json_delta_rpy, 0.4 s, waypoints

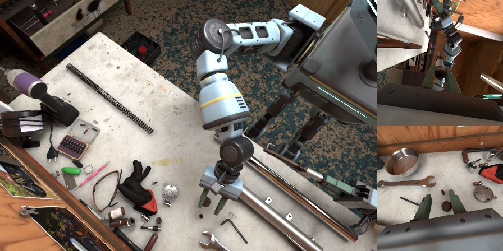R 681 -139 78, 69 19 -70, 26 -96 0, 42. L 419 81 143, 17 -98 5, -1 5 100, 25. Camera 742 -214 779, -31 -18 -94, -61 79 5

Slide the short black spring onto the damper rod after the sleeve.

{"right": {"position": {"x": 3.0, "y": 0.1, "z": -7.7}, "rotation": {"roll": 0.1, "pitch": 0.0, "yaw": -0.3}}, "left": {"position": {"x": 0.1, "y": -0.2, "z": 0.7}, "rotation": {"roll": -0.4, "pitch": 0.0, "yaw": 0.0}, "grip": 0.00}}
